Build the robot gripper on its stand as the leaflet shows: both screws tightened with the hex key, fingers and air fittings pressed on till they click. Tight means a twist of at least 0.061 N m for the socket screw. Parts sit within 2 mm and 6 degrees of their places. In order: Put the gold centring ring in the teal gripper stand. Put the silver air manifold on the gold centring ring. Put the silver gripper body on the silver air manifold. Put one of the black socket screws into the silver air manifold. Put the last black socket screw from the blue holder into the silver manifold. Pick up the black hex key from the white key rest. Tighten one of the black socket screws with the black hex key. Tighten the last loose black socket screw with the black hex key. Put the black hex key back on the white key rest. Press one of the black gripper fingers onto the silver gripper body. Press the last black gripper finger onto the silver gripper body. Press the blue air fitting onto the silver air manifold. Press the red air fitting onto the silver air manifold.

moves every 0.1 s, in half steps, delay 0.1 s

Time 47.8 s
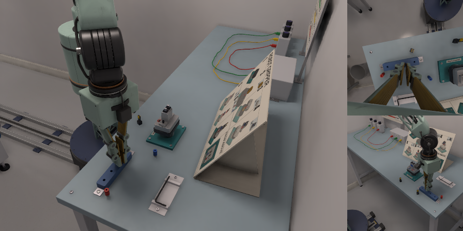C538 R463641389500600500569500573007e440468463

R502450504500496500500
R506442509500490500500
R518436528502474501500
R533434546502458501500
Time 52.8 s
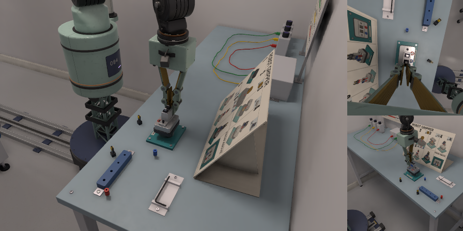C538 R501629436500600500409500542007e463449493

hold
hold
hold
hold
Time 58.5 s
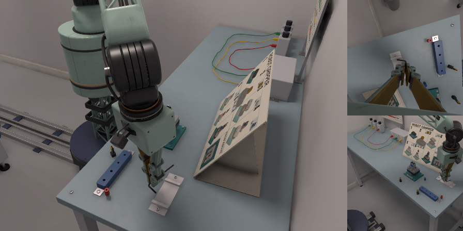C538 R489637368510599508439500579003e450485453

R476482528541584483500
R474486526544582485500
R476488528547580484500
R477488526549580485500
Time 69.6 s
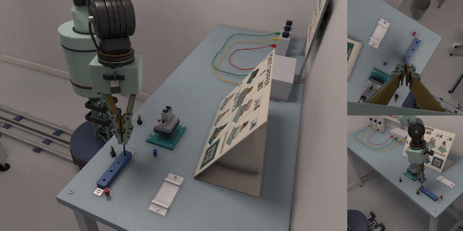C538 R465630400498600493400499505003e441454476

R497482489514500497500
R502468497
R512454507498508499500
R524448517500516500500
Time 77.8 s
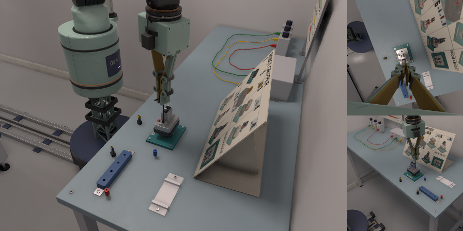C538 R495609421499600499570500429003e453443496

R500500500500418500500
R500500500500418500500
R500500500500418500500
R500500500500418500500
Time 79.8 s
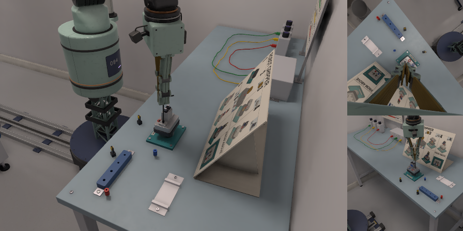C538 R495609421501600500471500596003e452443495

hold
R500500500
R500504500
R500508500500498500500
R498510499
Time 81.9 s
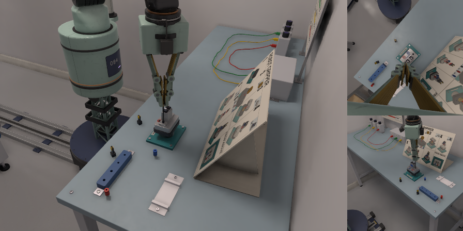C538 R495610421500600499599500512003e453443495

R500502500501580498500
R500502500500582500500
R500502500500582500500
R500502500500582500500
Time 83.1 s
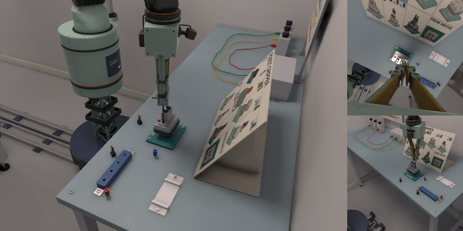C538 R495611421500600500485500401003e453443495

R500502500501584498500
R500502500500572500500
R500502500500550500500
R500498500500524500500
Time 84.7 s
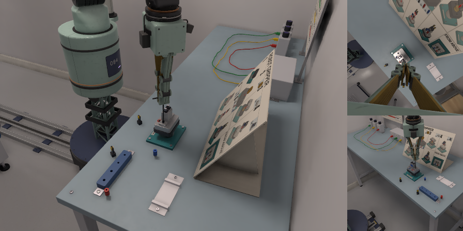C538 R495609421500600500542500409003e453443496

R500500500500418500500
R500500500500418500500
R500500500500418500500
R500500500500418500500
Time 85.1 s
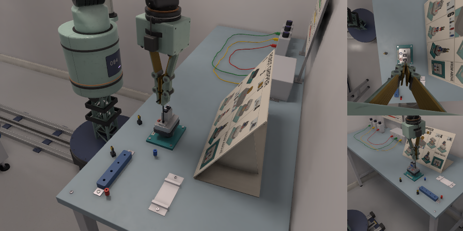C538 R495609421500600500586500449003e453443496

R500500500500418500500
R501500498500418500500
R500500500500418500500
R500500500500418500500
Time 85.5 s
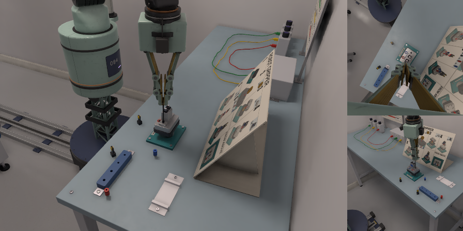C538 R495609421500600500600500507003e453443496

R500500500500420500500
R500500500500420500500
R500500500500418500500
R500500500500418500500
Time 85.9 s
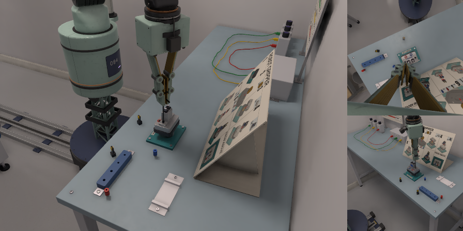C538 R495609421500600500578500562003e452443495

R500500500500418500500
R500500500500418500500
R500500500500418500500
R500500500500418500500
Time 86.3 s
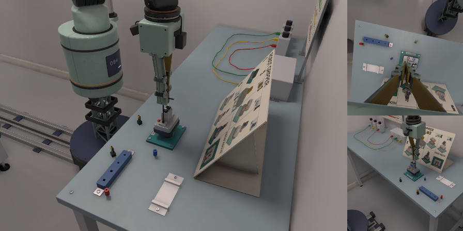C538 R495609421500600500528500596003e452443495

R500502500500418500500
R500500500500418500500
R500500500500418500500
R500500500500420500500
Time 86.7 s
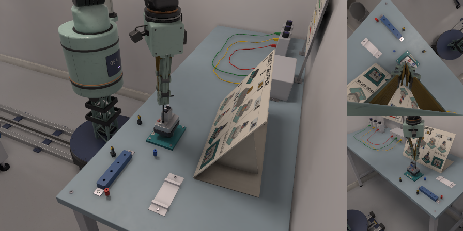C538 R495609421500600500468500595003e453443495

R500502500500418500500
R500500500500418500500
R500500500500418500500
R500500500500420500500
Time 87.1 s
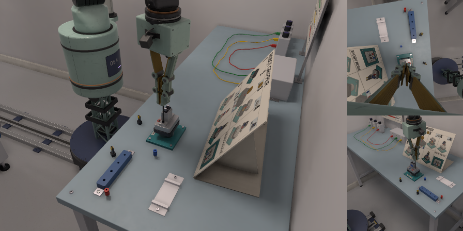C538 R495609421500600501420500560003e453443495

R500500500500446500500
R499500502500478500500
hold
R500500500
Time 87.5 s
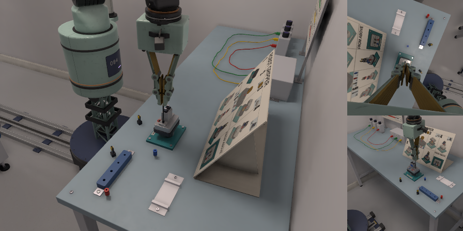C538 R495609421500600501403500524003e453443495

hold
R500504500
R500510500
hold
R500504500
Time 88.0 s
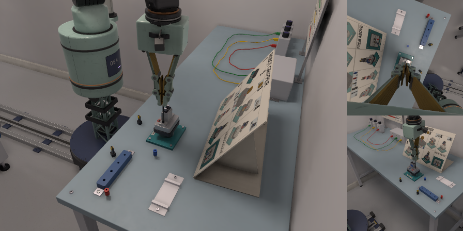C538 R495610421500600501403500524003e453443495

hold
R500502500500498500500
hold
hold
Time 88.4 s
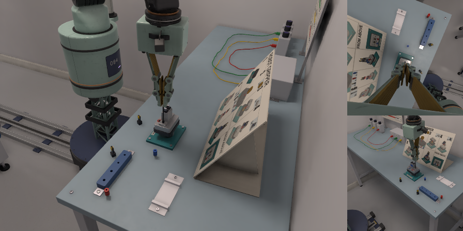C538 R495611421500600500403500523003e453444494

R500502500500536500500
R500502500500570500500
R500502500500584500500
R500502500500584500500
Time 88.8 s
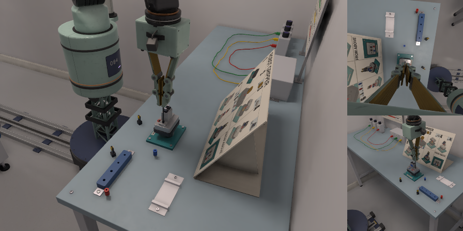C538 R495611421500600500415500553003e453444494

R500502500500584500500
R500502500500584500500
R500502500500586500500
R500502500500586500500
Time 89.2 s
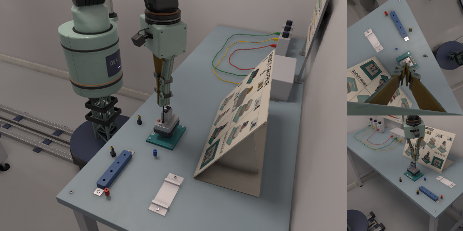C538 R495611421500600500461500592003e453443495

R500502500500584500500
R500502500501584498500
R500502500500584500500
R501502498500584500500
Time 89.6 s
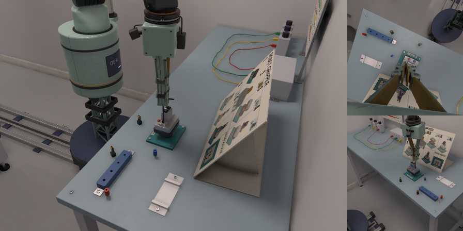C538 R495611421501600500522500597003e453443495

R501502498502584501500
R500502500501582498500
R500502500498580499500
R500502500498582499500
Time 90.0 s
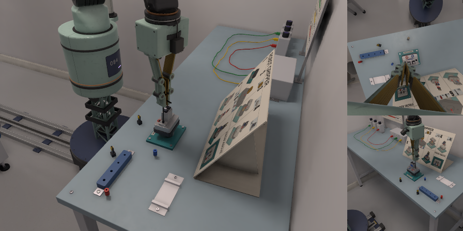C538 R495611421501600500574500567003e453443495

R501502498502582501500
R501502498503580499500
R500502500500580500500
R499502502498582499500
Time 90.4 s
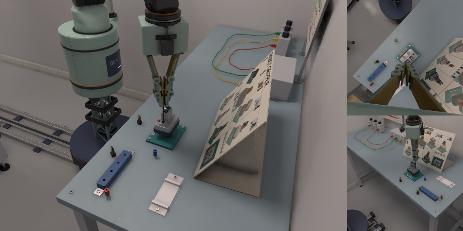C538 R495611421500600500599500514003e453443495

R500502500500582500500
R501502498503582499500
R501502498503582499500
R500502500500582500500
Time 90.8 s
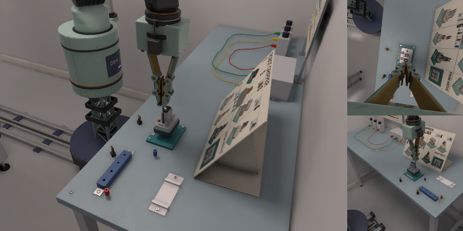C538 R495611421500600500589500455003e453443495

R500502500498580499500
R500502500500580500500
R500502500500582500500
R500502500500584500500
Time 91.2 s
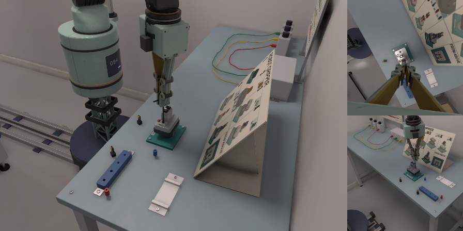C538 R495611421499600500548500412003e453443495

R500502500500584500500
R501502498501584498500
R501502498501582498500
R500502500500582500500
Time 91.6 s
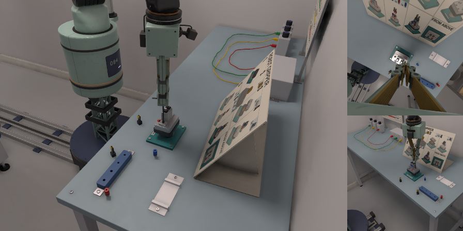C538 R495611421499600500488500401003e453444495

R500502500498584499500
R500502500498582499500
R500502500500564500500
R501500498500540500500
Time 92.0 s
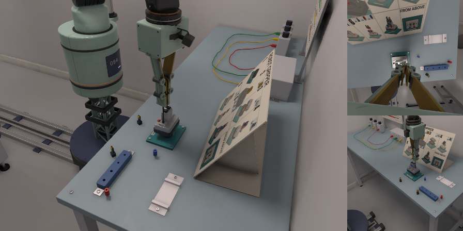C538 R495611421499600500434500425003e453444495

R500496500500514500500
R500488500498492499500
R500488500498460499500
R500492500500432500500
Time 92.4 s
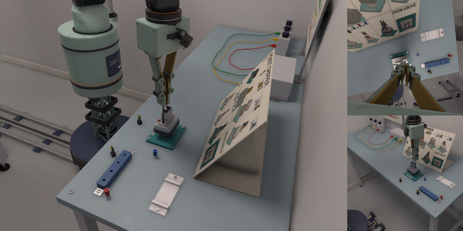C538 R495609421500600500430500428003e453443495

R500500500502418501500
R500500500502418501500
R500500500500420500500
R500502500500420500500
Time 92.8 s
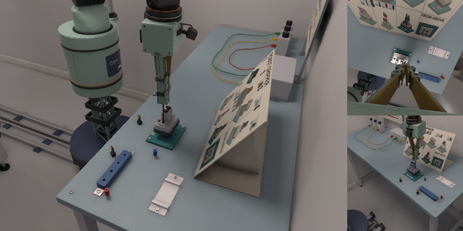C538 R495609421499600500482500402003e453443495

R500500500500418500500
R500500500500418500500
R500500500500420500500
R498500499500420500500
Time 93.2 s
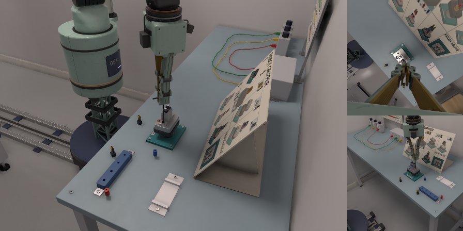C538 R495609421499600500541500409003e453443496

R498500499500418500500
R500500500500418500500
R502500501500418500500
R500500500500418500500
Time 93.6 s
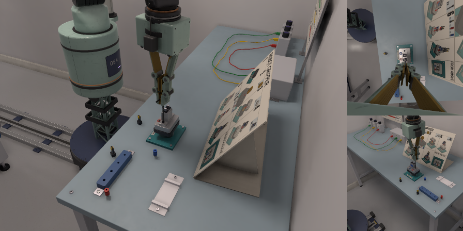C538 R495609421500600499586500448003e453443496

R500500500500418500500
R501500498500418500500
R501500498500420500500
R500500500500420500500
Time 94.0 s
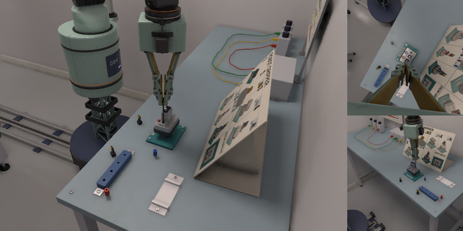C538 R495609421500600499600500506003e453443496

R500500500500418500500
R500500500500418500500
R500500500500418500500
R500500500500418500500
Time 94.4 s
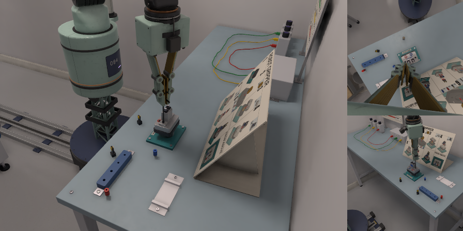C538 R495609421501600500578500562003e452443495

R500500500500420500500
R500500500500418500500
R500502500500418500500
R500500500500420500500
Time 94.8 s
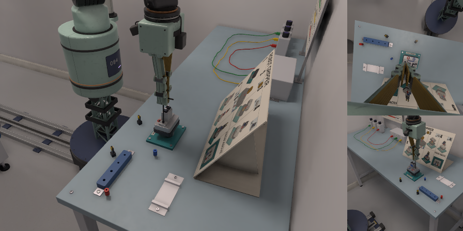C538 R495609421501600500529500596003e452443495

R500500500500418500500
R500500500500424500500
R500502500500452500500
R500502500500482500500
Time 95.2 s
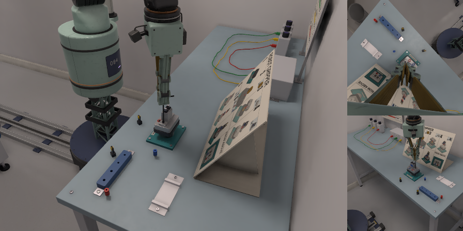C538 R495609421501600500474500596003e452443495

hold
hold
R499504502
R499508502
R500508500
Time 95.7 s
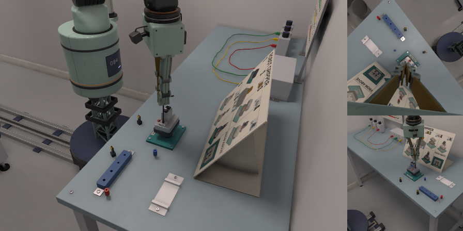C538 R495610421501600501471500596003e453443495

hold
hold
R500502500500532500500
R500502500500566500500
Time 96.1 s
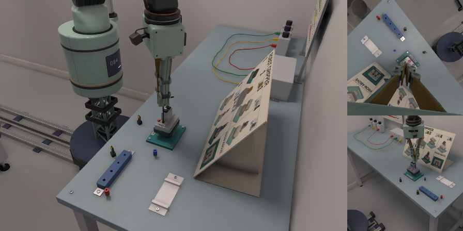C538 R495611421500600501471500596003e453444494

R500502500500580500500
R500502500500582500500
R500502500500584500500
R500502500500586500500
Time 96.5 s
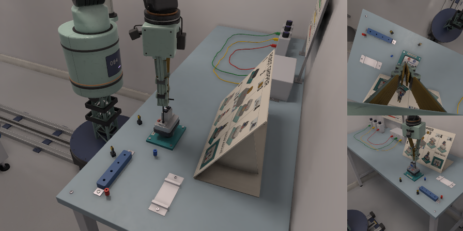C538 R495611421501600500523500597003e453443495

R500502500500584500500
R500502500500584500500
R500502500500584500500
R500502500500584500500
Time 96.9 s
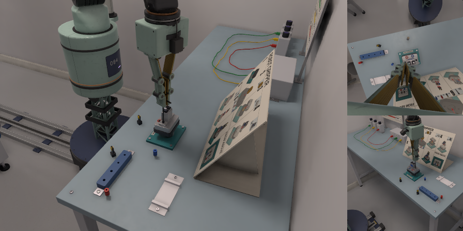C538 R495611421500600499576500566003e453443495

R500502500500584500500
R500502500500582500500
R500502500501582498500
R500502500501582498500
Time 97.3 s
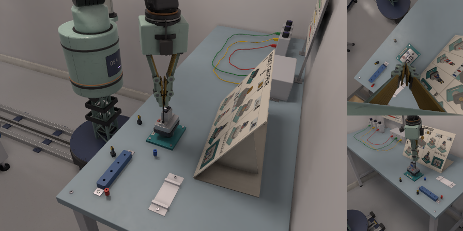C538 R495611421500600499599500510003e453443495

R500502500500584500500
R500502500500584500500
R500502500500584500500
R500502500501584498500
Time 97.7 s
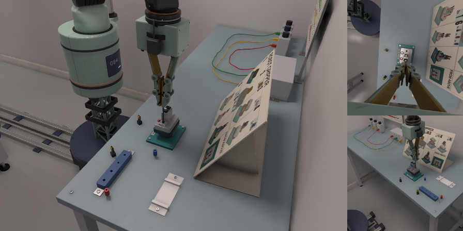C538 R495611421500600499587500451003e453443495

R500502500501584498500
R500502500500584500500
R500502500500584500500
R500502500500584500500
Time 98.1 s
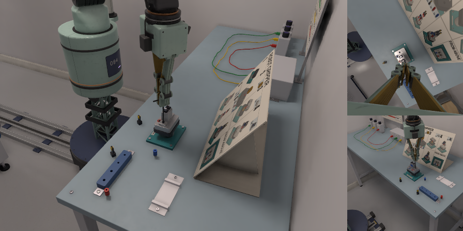C538 R495611421500600499542500409003e453443495

R500502500501584498500
R500502500501584498500
R500502500500584500500
R500502500500582500500
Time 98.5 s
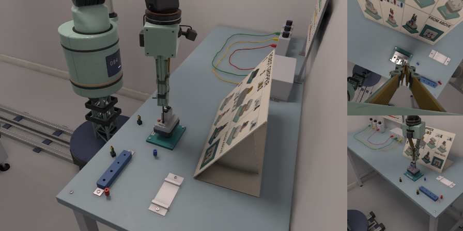C538 R495611421500600500481500402003e453443495

R500502500500582500500
R500502500500566500500
R500500500500542500500
R500496500
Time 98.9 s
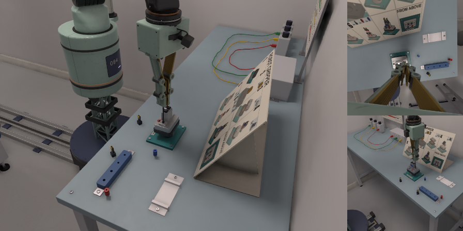C538 R495611421499600500431500428003e453444495

R500488500500496500500
R500488500500464500500
R500492500500436500500
R500500500500422500500
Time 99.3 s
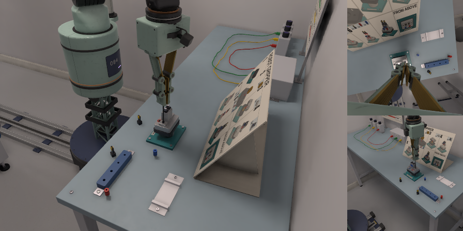C538 R495609421499600500433500425003e453443495

R500500500500418500500
R500500500500418500500
R500500500500418500500
R500500500500420500500
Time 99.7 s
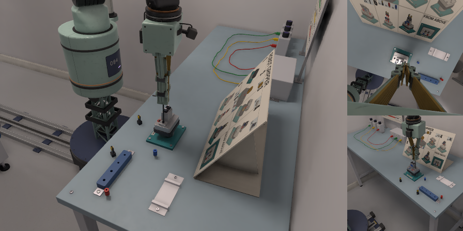C538 R495609421500600500487499401003e453443496

R498500499500420500500
R498500499500418500500
R500500500500418500500
R502500501500418500500
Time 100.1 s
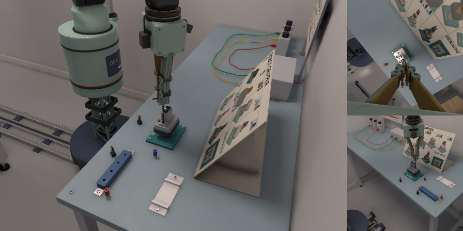C538 R494609421500600499545500411003e453443496

R500500500500418500500
R500500500500418500500
R500500500500420500500
R501500498500420500500
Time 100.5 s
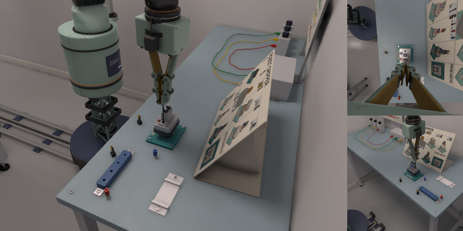C538 R494609421500600499588499453003e452443496

R501500498500418500500
R500500500500418500500
R499500502500418500500
R500500500500418500500
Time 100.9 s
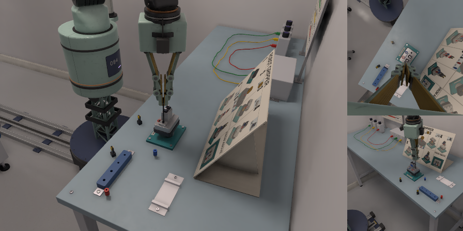C538 R495609421501600500599499511003e452443495

R500500500500418500500
R500500500499418502500
R500500500499418502500
R500500500500418500500
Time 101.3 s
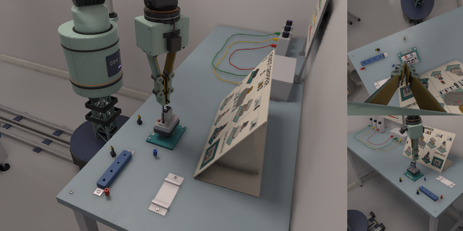C538 R495609421501600500575500566003e452443495

R500502500500418500500
R500502500500418500500
R500500500500420500500
R500500500500418500500
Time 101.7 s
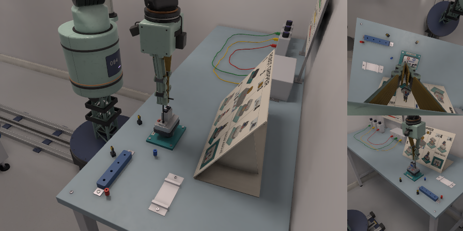C538 R495610421500600500524500597003e453443495

R500500500500418500500
R500500500500418500500
R500500500500418500500
R500500500500418500500
